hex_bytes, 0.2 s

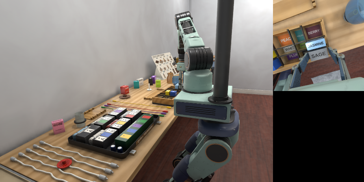R 349 392 1457, 0 100 1, 54 -1 84, 80. Base. Camera 1235, -2 28 96, 100 7 0

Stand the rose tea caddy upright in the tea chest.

80180075F8008008006B1800800800
